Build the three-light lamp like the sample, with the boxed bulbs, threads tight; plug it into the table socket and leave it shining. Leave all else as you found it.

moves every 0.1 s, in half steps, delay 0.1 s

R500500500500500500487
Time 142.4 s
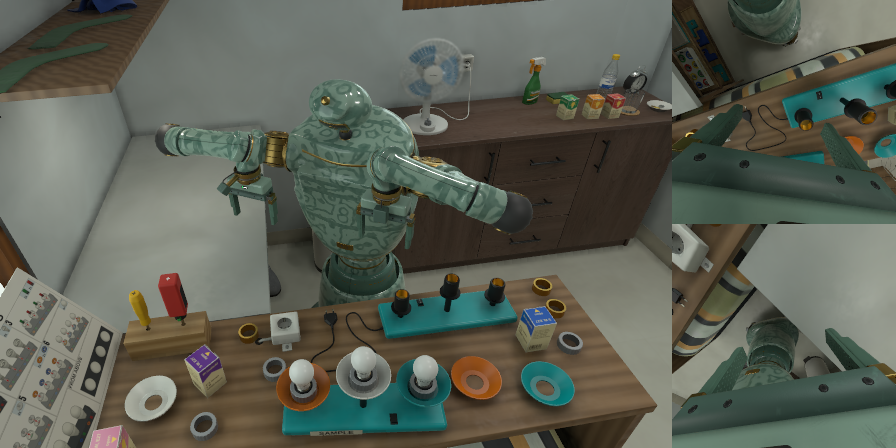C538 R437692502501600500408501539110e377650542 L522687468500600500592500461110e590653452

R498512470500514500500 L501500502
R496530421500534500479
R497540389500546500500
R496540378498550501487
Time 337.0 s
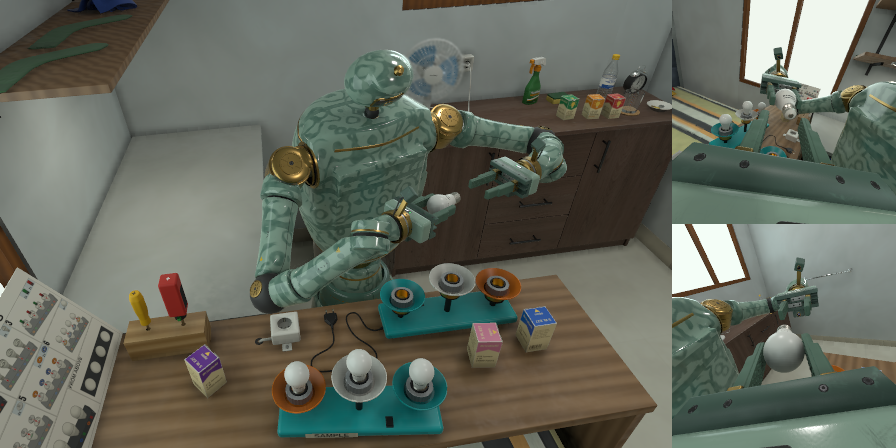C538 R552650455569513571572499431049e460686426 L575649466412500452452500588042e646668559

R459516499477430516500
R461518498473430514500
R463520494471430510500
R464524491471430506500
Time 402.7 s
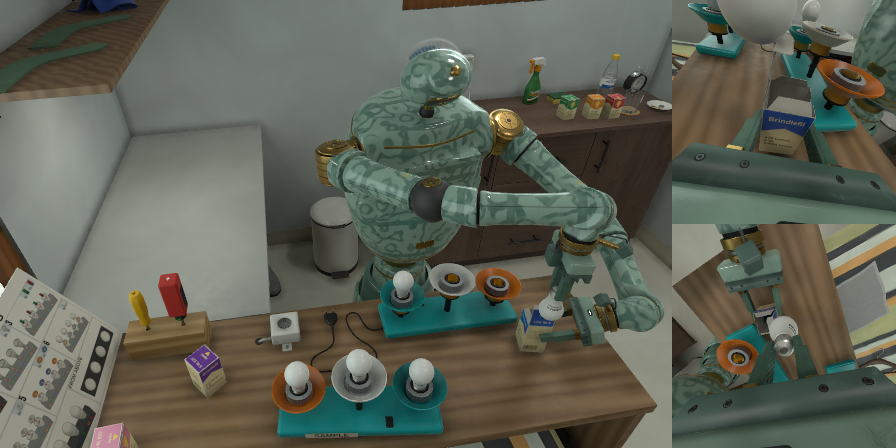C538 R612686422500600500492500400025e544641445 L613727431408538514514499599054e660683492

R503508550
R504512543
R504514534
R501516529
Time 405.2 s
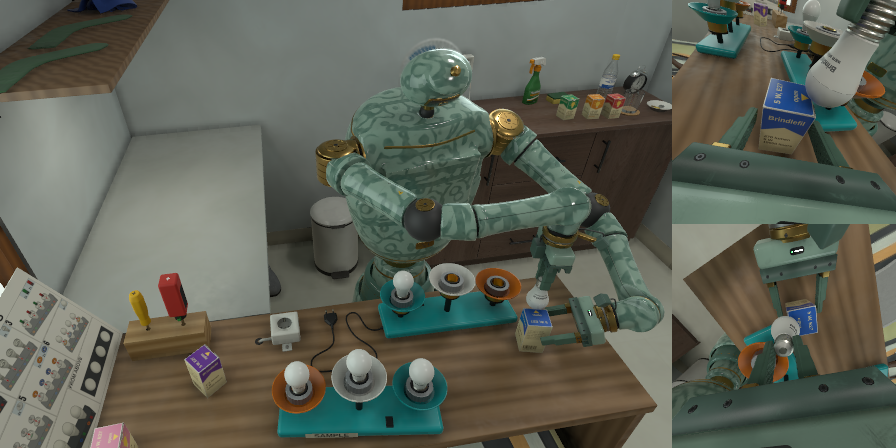C538 R614695439501600500492500400026e541649442 L613727431408538514514499599072e659683492

R496438497498492470500
R492452497499488458500
R483464493501488454500
R476470492501488454500
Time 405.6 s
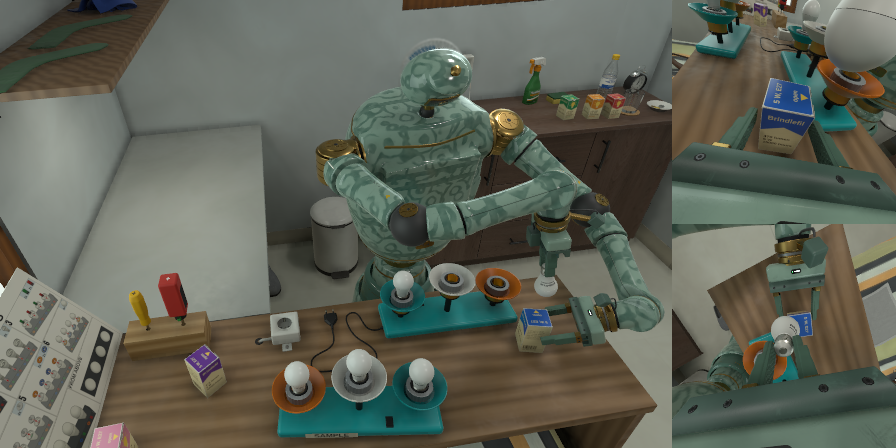C538 R613683438526596499499499400026e527653434 L613727431408538514514499599072e659683492

R471474492501488454500
R469476491501488454500 L501492502
R466480490503488453500 L511458499
R466482490506488454500 L524418499501498502500
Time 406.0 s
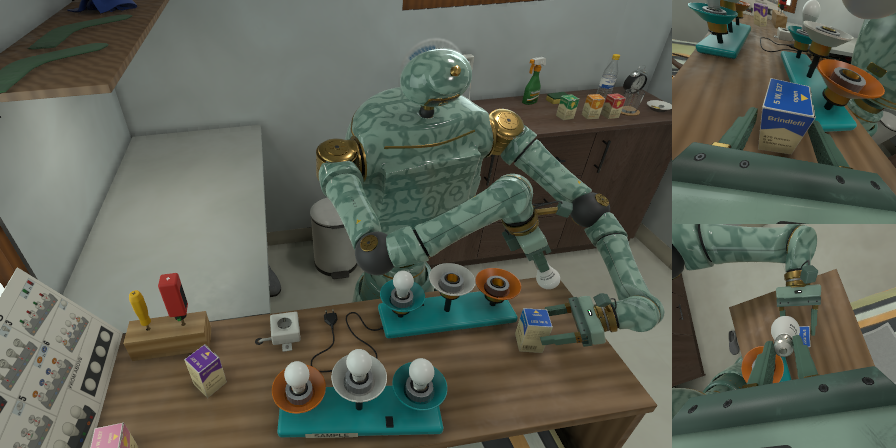C538 R606677435558582504507499400026e509669430 L613725431408538514514499599072e661681493

R467482492506486454500 L528394502500490509500
R467484492506486454500 L523386506500482518497
R465484493509488455500 L514384518500476522500
R462482492509488455500e456582545 L503380528501472524497
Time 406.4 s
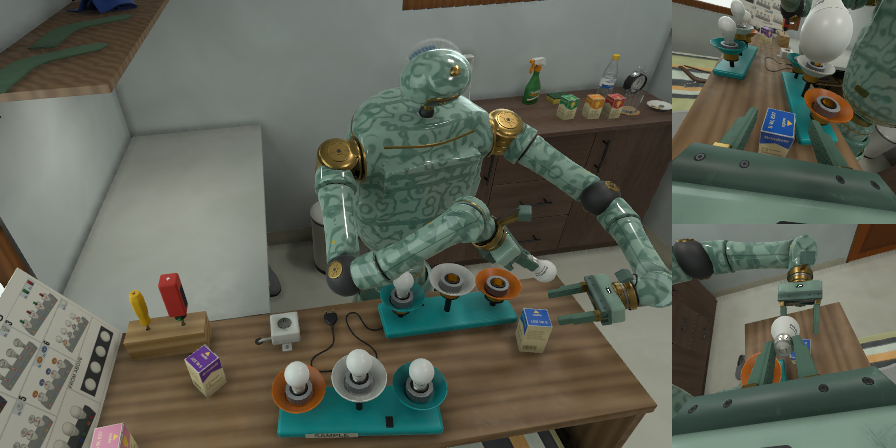C538 R599674433581557514517500401026e495687435 L619702431405530504504500600069e671676503

R462482492509488455500 L494380532500470527500
R461480493510488454500 L483384533498470528500
R460478491512488453500 L462392526496470527500
R461478490511488456500 L444406517495472525500
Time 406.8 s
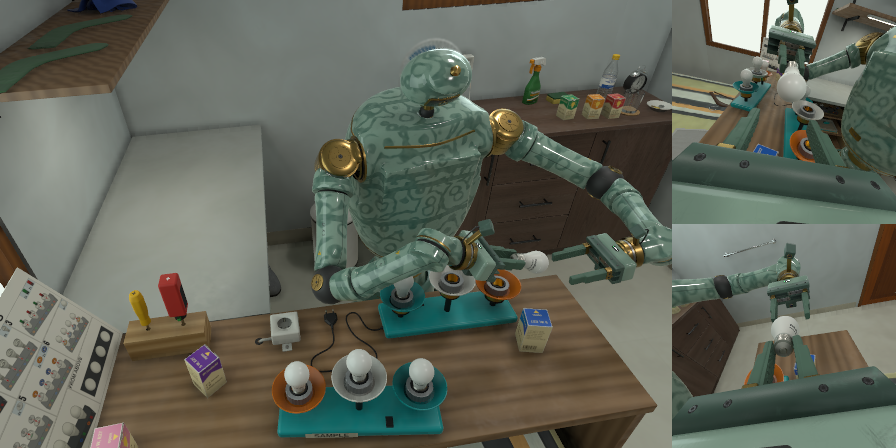C538 R590670431594525524525500403026e488702446 L617677436403513482481500598066e679677520

R467480492510490466500 L439440504497480520500
R477484494508494476500 L449474492497488513500
R490492498504496487500 L471492492
R498496501502498495500 L490498498499498503500
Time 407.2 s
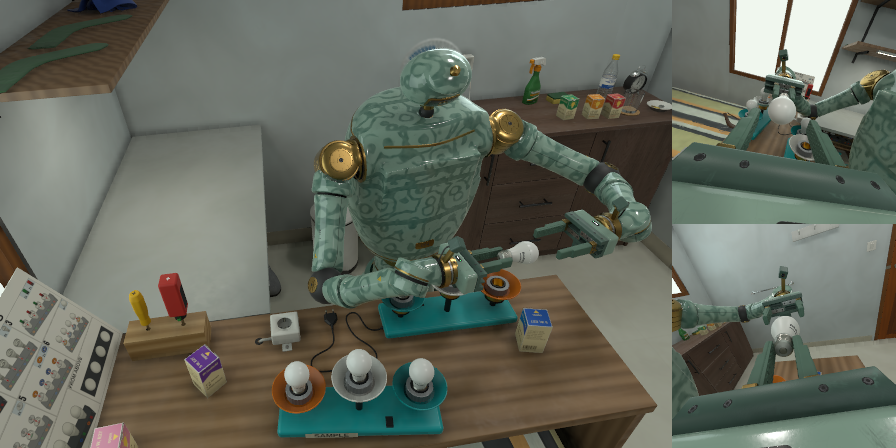C538 R583666429595501531531500405026e487707451 L605666436405501469469500595066e679679522

hold
hold
hold
hold
hold
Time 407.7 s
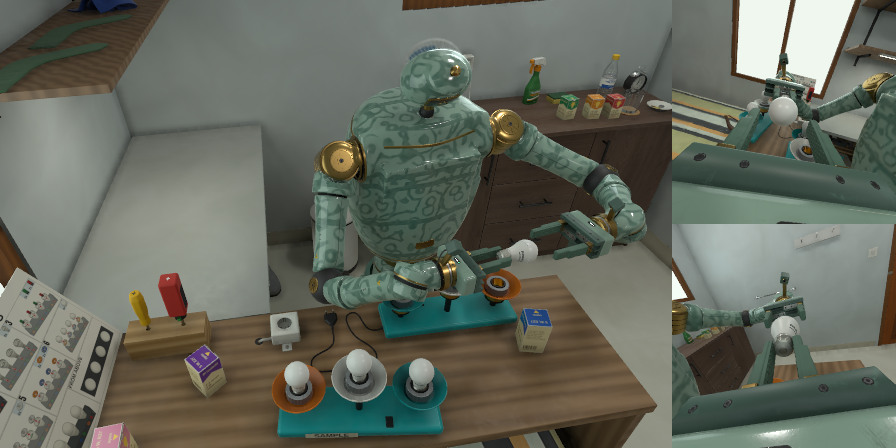C538 R583666429595500532532500405026e487707451 L605666436405500468468500595066e679679522

L470504490499506503495
L444508482499510503492
L441506481499508503500
L451502487
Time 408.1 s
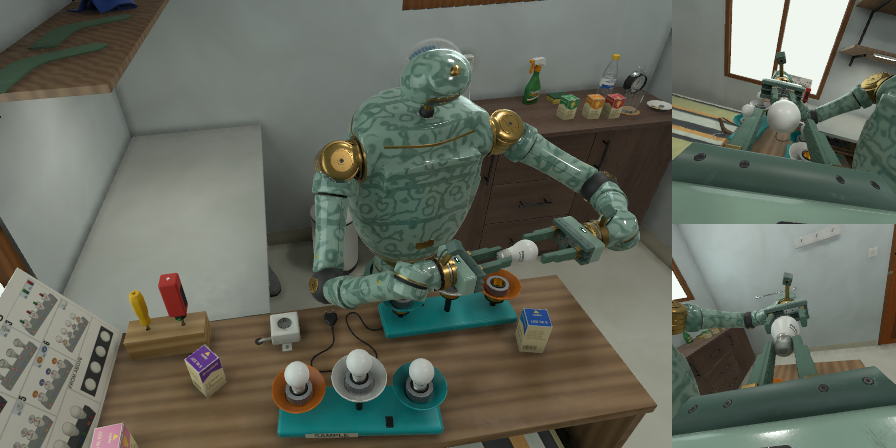C538 R583666429595500532532500405026e487707451 L596667433404498473473500596058e674683514

L468500494
L483498497
hold
hold
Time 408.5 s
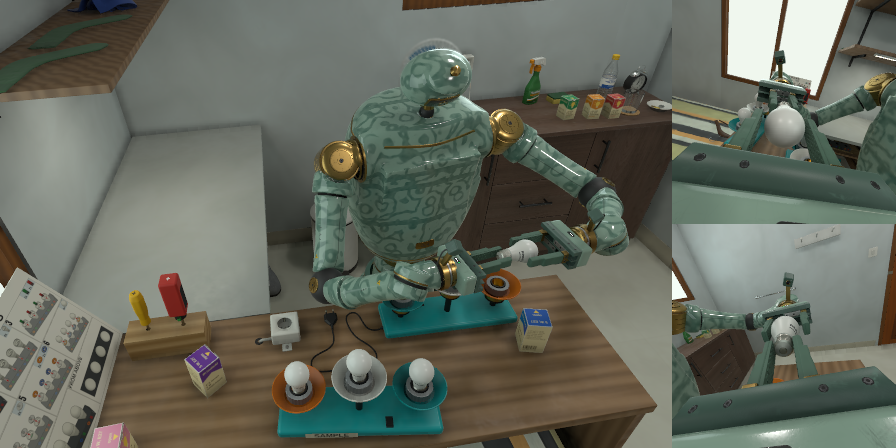C538 R583666429595500532532500405026e487707451 L591667432404498473473500596058e673683511

L501500502
L501500502500500500487
hold
hold
hold
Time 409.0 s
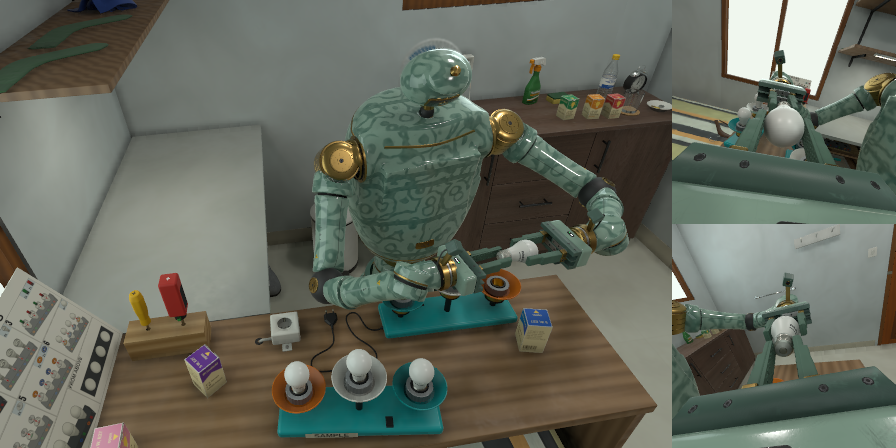C538 R583666429595500531531500405026e487707451 L591667432404498474474500596049e673683512

L500498500500500500494
hold
hold
R499500503500500500516
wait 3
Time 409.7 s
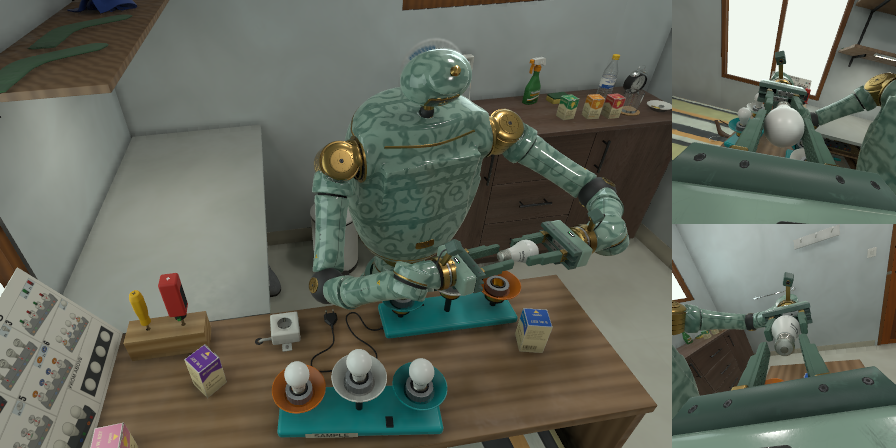C538 R583666429595500531531500405042e487708452 L591667432404498473473500596049e673683511

R493498499 L503500501501498497500
R463498490 L529500496504494489500
R431494479 L552498487505488479500e531450516
R415480474 L552496469511480468500
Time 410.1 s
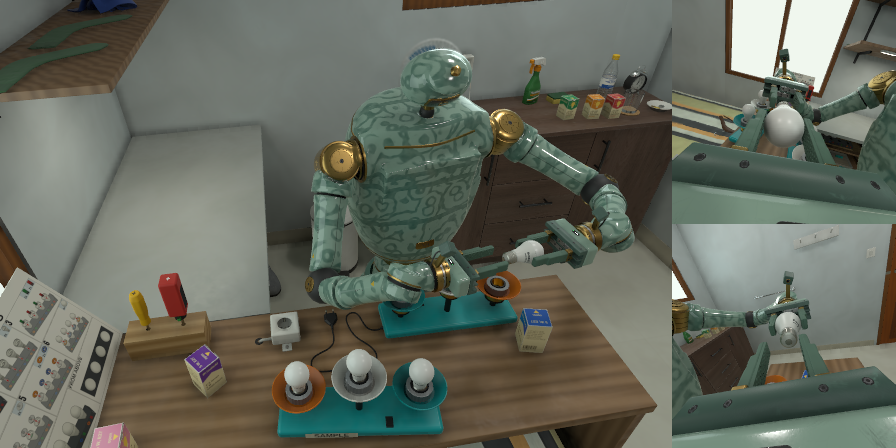C538 R576666426595500531531500405042e482707452 L597667430405506469469500595049e676678514

R415466474 L538498456516476461500
R429466480 L521504467518472457500
R450472485 L508512489520472456500
R475484495 L495520521524472459500
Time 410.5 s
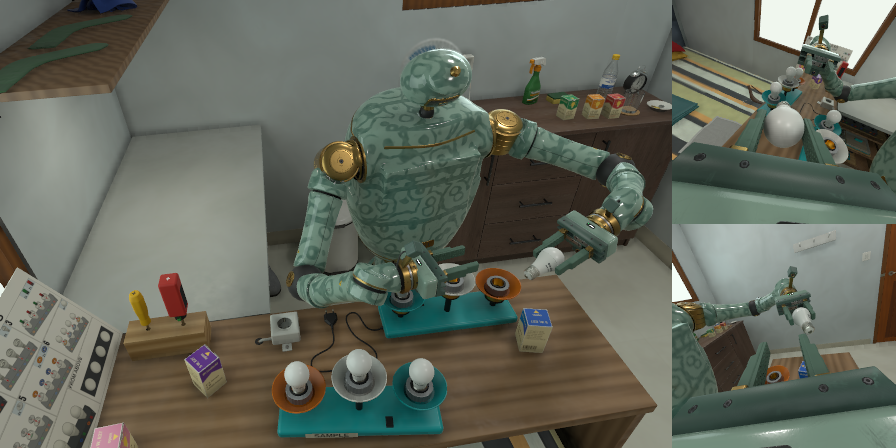C538 R560659421595500531531500405042e473702450 L603669424420539455451500587049e680661512

R493494499 L485530541527472460500
L483534551529472460500
L483534556530472462500
L485534555533472463500
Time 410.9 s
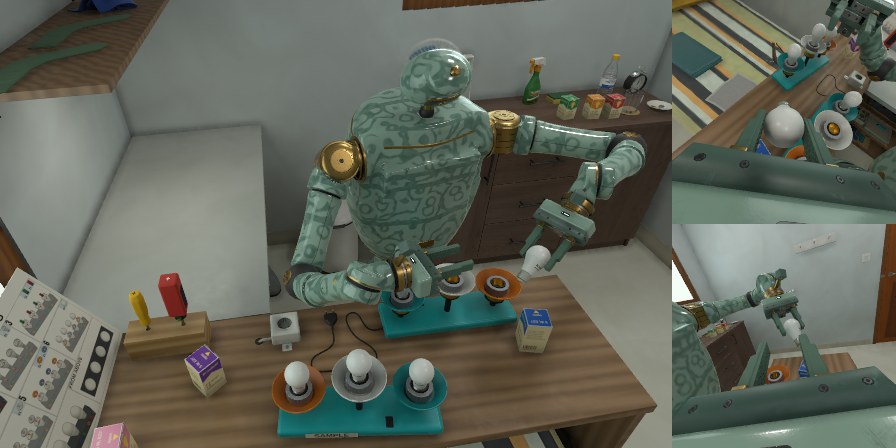C538 R560659421595500531531500405042e472702450 L599675434446569452434500575049e681648511

L488534556534472465500
L491534556537472468500
L491532558538472469500
L492532560539472471500
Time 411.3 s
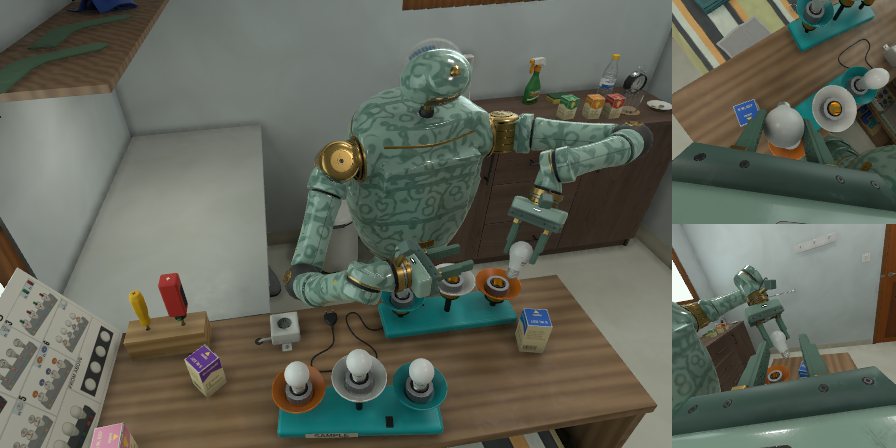C538 R560659421595500531531500405042e472702450 L597683446475590465419500559049e674637501

L492532563540472473500
L492532564542474476500
L492532560541474479500
L495532543530480485500
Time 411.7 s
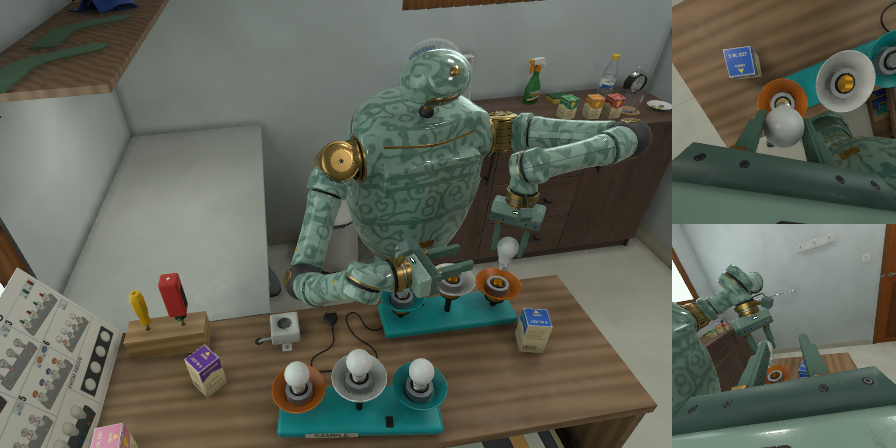C538 R560659421595500531531500405042e472702450 L595690459497600491409501541049e665631491

L498528526519490493500
L498516514510496497500
hold
L498500501
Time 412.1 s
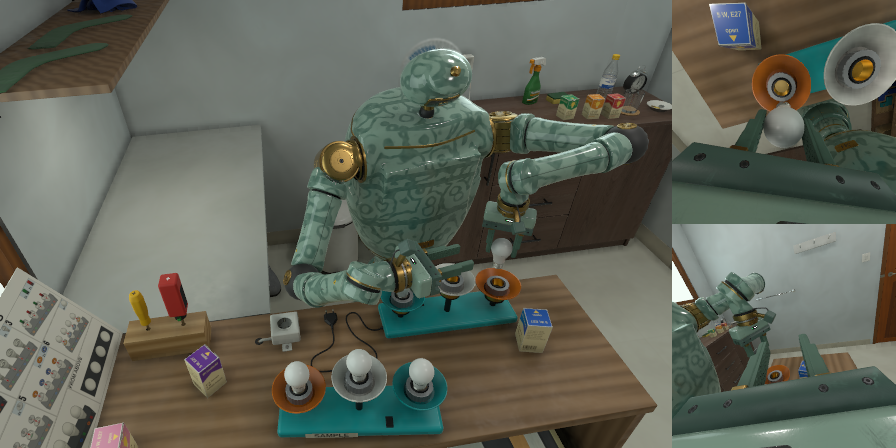C538 R560659421595500531531500405042e472702450 L595694463501600500407501536049e663633488

hold
hold
hold
L501512475498500501500
L501526453499500503500
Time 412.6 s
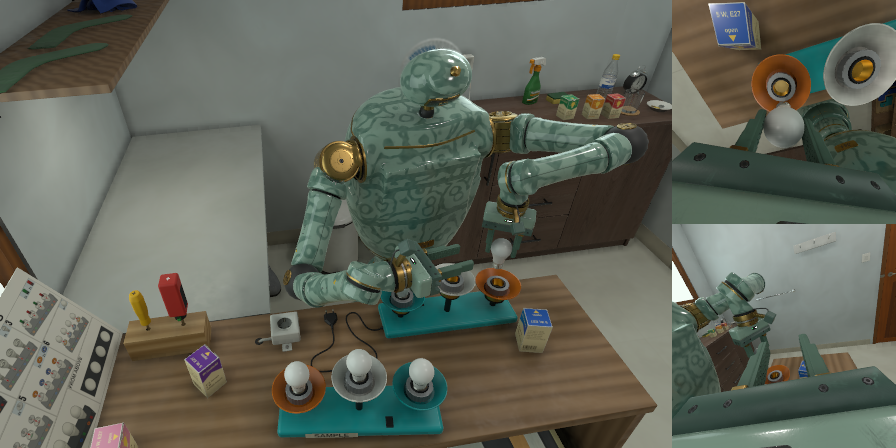C538 R560659421595500531531500405042e472702450 L595694462501600500407501537049e662633488

L501528462
L500524487
L500522500
L499522503
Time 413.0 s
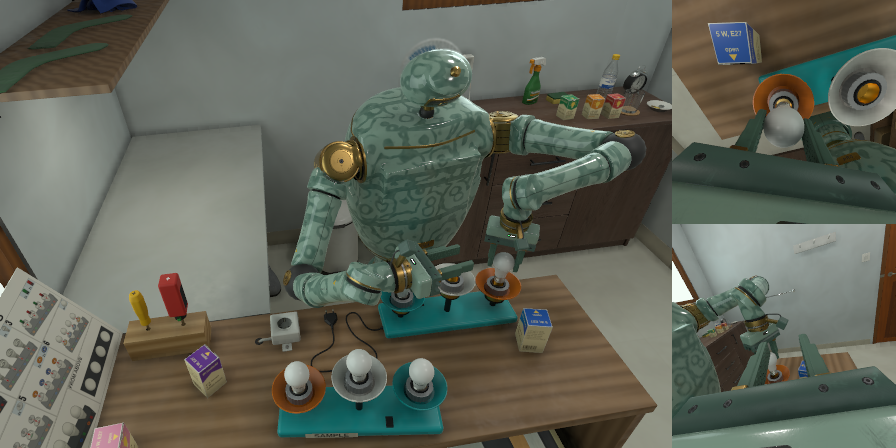C538 R560659421595500531531500405042e472702450 L595701456500600500407500537049e661637486

L500520500
L500516500
hold
hold
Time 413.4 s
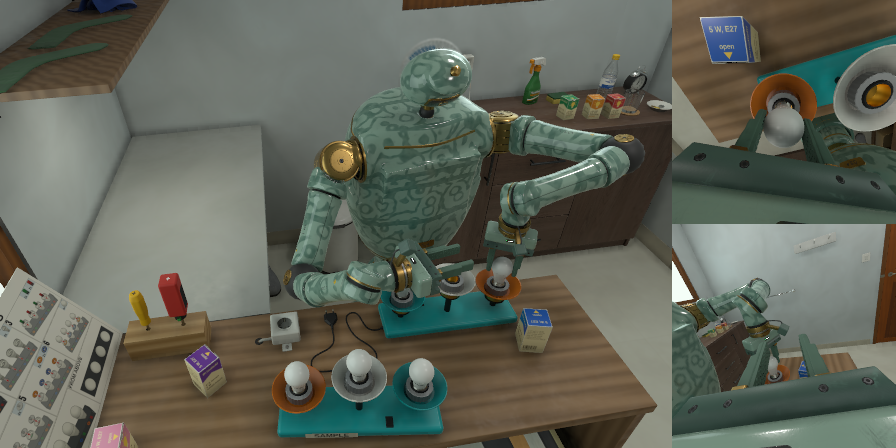C538 R560658422595500531531500405042e472702450 L595704456500600500407500536049e661638486

hold
hold
L499508498498546501500
L499508498498592501500
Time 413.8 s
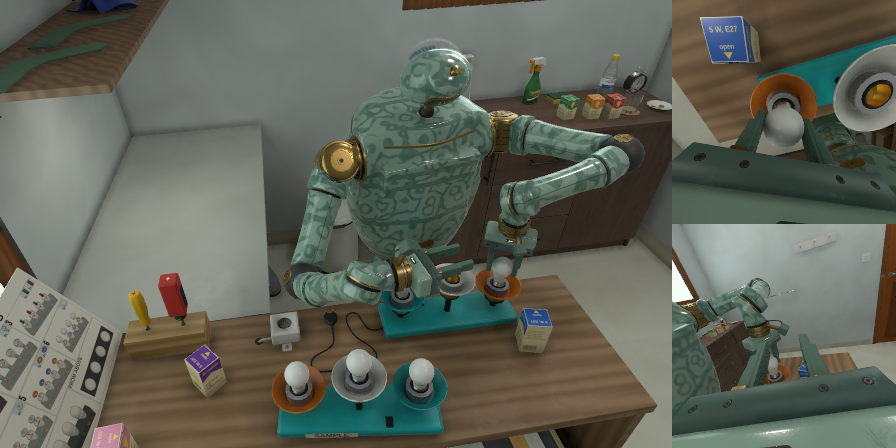C538 R560659421595500531531500405042e472702450 L595704456500600500409500541049e661638486

L499506498500610500500
L499506498500612500500
L498506496500610500500
L498506496498610501500
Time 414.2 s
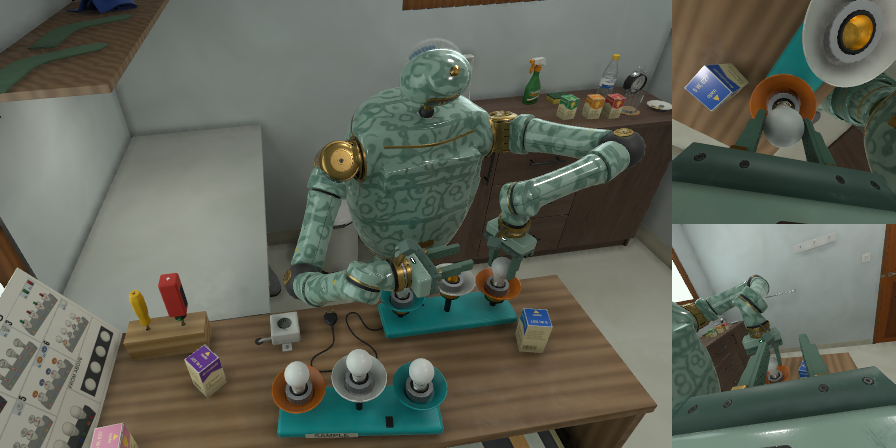C538 R560659421595500531531500405042e472702450 L595704456500600500467500594049e660633486

L498506496499612503500
L498506496498612501500
L500506496498612501500
L500504496498612501500
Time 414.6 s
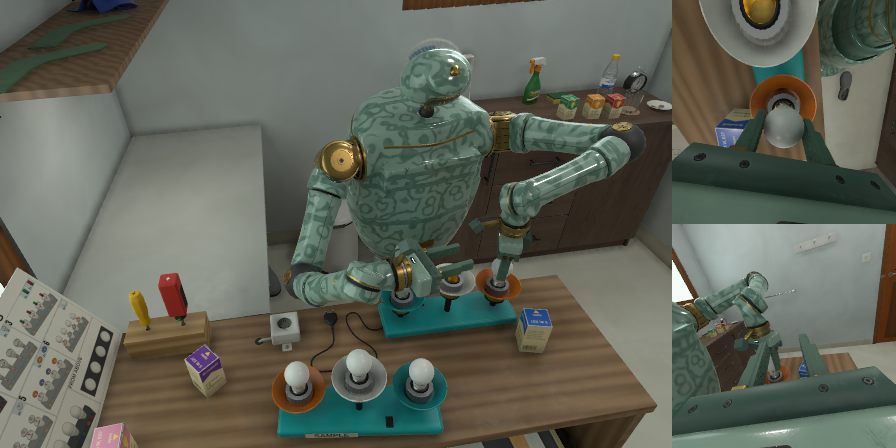C538 R560659421595500531531500405042e472702450 L595704456500600501547499588049e659630486

L500504496498612501500e491478500
L497504495498612501500
L497504495498612501500
L497504495499612503500
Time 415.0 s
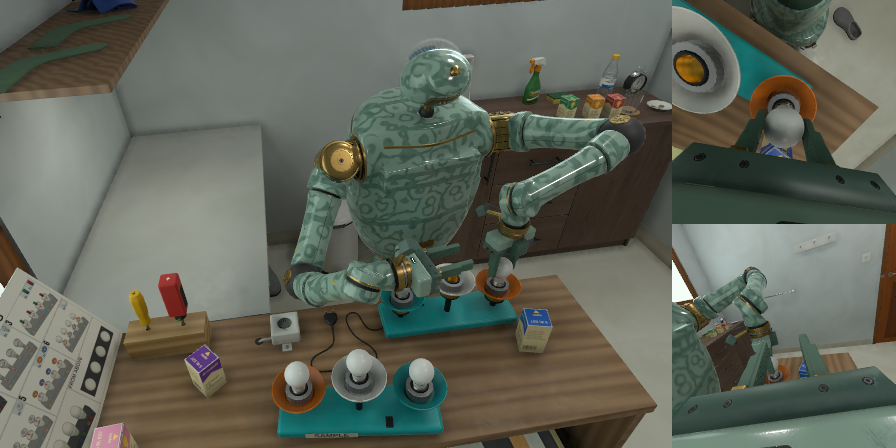C538 R560659421595500531531500405042e472702450 L595704456501600501597499524049e657626486

L497504495499610503500
L497504495497604504500
L497502495497566504500
L497502495499524503500
